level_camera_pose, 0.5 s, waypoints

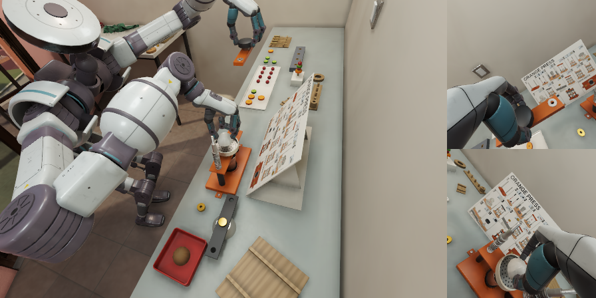R -52 503 516, -2 98 -19, 100 0 -10, 22, tips 21 27 153, 23 84 155, 9 55 80. L 45 336 842, 0 100 0, -94 0 34, 47, tips 22 -23 153, 34 -91 155, 9 -90 154. Base. Camera 697, -8 74 66, 99 11 0
R487626379498598481600500490022t500500500i500500500m500500500 L511584460500600500406500534047t500500500i500500500m500500500 B500500500

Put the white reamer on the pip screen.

R487628379498598481600500490007t502517496i503482495 L511583460500600500406501534033t502471493i499515497m500512497
